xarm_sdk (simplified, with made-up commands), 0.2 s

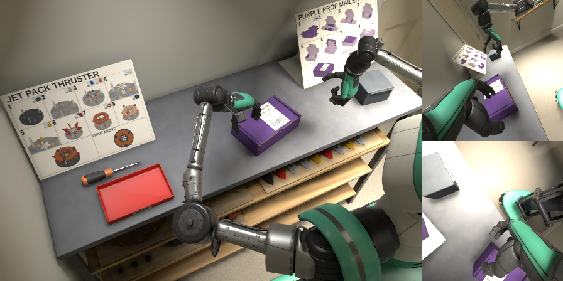R 554 -174 182, 67 26 -70, -65 -26 -71, 60, tips 15 9 124, 24 85 125, 6 84 125, -10 40 66, -21 39 60. L 517 166 193, -5 -15 -99, -32 94 -12, 60, tips 15 -10 124, 23 -85 126, 6 -85 125, -10 -40 66, -22 -39 59. Base. Camera -104 555 1035, 56 -24 -79, -39 -92 1
right.set_servo_cartesian([554.2, -173.9, 182.2, -134.4, -0.2, -68.8])
right.set_gripper_position(533)
right.move_thumb(14.8, 9.3, 124.1)
right.move_index(24.0, 84.7, 125.3)
right.move_middle(6.4, 84.3, 125.0)
right.move_ring(-10.0, 40.3, 66.0)
right.move_little(-21.1, 38.8, 59.5)
left.set_servo_cartesian([516.9, 166.5, 192.9, -172.8, -5.4, -162.1])
left.set_gripper_position(531)
left.move_thumb(15.0, -9.6, 124.3)
left.move_index(23.4, -84.6, 125.6)
left.move_middle(6.2, -84.6, 125.2)
left.move_ring(-9.7, -40.4, 65.9)
left.move_little(-21.6, -39.2, 59.2)
base.move(0.0, 0.0, 0.0)

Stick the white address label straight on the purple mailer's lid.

finish()
